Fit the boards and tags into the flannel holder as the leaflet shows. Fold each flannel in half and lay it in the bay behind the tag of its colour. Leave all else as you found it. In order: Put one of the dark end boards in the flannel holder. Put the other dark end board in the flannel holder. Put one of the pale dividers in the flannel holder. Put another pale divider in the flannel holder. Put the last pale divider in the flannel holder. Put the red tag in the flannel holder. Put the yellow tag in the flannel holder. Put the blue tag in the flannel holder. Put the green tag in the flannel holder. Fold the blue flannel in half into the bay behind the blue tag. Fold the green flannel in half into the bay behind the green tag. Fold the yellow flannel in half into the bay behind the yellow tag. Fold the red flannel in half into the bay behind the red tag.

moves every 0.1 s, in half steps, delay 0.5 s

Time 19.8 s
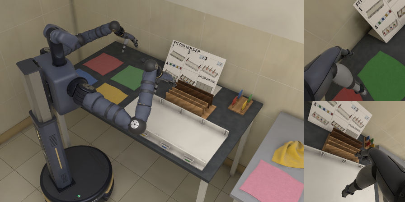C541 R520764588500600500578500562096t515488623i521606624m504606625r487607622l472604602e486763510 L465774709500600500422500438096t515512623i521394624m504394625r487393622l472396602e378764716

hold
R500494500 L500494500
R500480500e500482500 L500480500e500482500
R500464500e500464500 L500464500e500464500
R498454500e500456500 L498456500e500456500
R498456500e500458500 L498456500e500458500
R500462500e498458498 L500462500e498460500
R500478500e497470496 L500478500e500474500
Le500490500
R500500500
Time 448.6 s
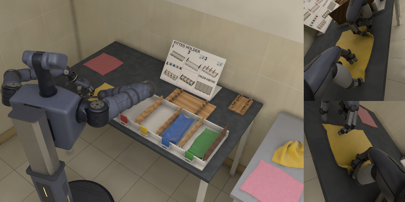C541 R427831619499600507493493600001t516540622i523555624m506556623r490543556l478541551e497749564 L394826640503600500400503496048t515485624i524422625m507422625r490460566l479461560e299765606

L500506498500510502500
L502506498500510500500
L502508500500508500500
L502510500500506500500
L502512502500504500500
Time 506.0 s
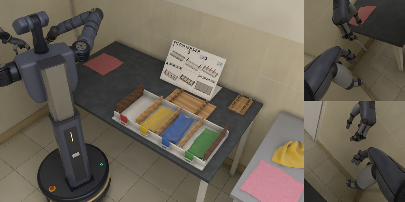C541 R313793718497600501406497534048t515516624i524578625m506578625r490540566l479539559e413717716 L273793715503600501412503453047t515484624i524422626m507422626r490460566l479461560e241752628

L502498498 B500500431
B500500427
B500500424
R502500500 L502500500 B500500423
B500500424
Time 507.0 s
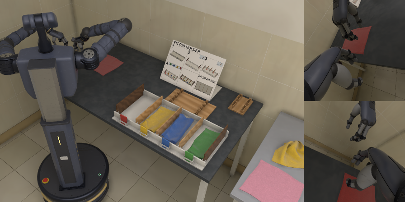C541 R378794726497600502433496574048t515516624i524578625m506578625r490540566l479539559e465717677 L342793742503600500400503500047t515484624i524422626m506422626r490460566l479461560e273752680

B500500465
B500500475
L496500501 B500500486
R496500501
hold
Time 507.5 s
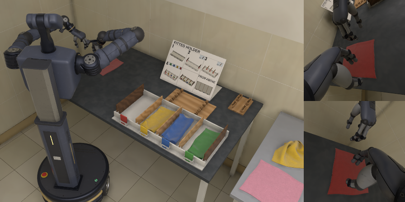C541 R406794719498600503450496586048t515516624i524578625m506578625r490540566l479539559e480717655 L374793742503600499402503521047t515484624i524422626m507422626r490460566l479461560e291752695

hold
R500498500
L500500498
hold
hold
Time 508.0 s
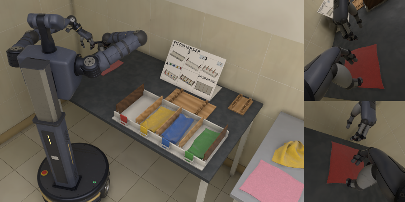C541 R414794716498600503456496590048t515516624i524578625m506578625r490540566l479539559e484717645 L383793741503600499404503527047t515484624i524422626m506422626r490460566l479461560e300752701

R498510500 L498510500
R496524500500498500500 L496524498500502500500
R492538499500496500500 L494538497
R490548499500494500500 L492548497500502500500
R488558499500494500500 L488560497500504500500
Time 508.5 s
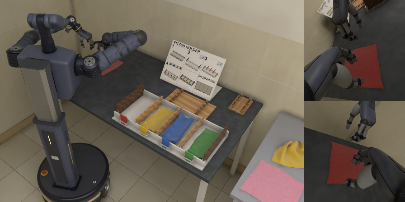C541 R413793716498600503456496590048t515516624i524578625m506578625r490540566l479539559e484717645 L383793741503600499404503527047t515484624i524422626m507422626r490460566l479461560e300752701

R488566497500494500500 L487566494500504500500
R488566497500494500500 L489566495
R490560499500494500500 L490560497500504500500e499524492
R490550499 L492550497e501518494
R494540497502498500500 L496540498e501516494
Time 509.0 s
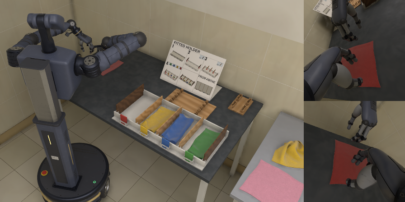C541 R411805716498600503452497588048t515516624i524578625m506578625r490540566l479539559e483724649 L381805740503600499404503529047t515484624i524422626m506422626r490460566l479461560e299759699

R498534498 L498536498
R500532500500498500500 L500530500
R500528500 L500528500
R500524500 L498524500
R500518498 L498518500
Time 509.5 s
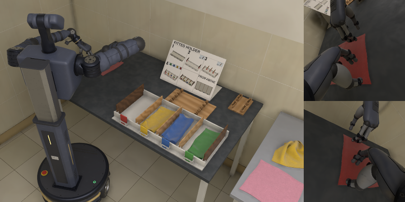C541 R409820715498600503448497585048t515516624i524578625m506578625r490540566l479539559e481735653 L378820740503600498405503531047t515484624i524422626m506422626r490460566l479461560e298765697

R500514498 L500514500
R500512500 L500512498
R500512502 L500512498
R500512500 L500512500
R500512498 L500512500
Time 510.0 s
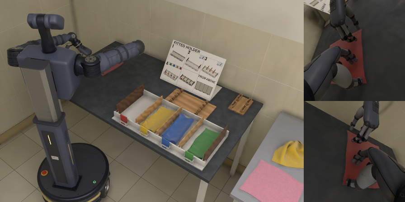C541 R409827715498600502447497585048t515516624i524578625m506578625r490540566l479539559e481739654 L378827740503600499405503532047t515484624i524422626m506422626r490460566l479461560e300768696

L500512500i500499499m500500499
L500510502500500500500t501500500
R502510502t501499500 L500510502t501500500
hold
hold
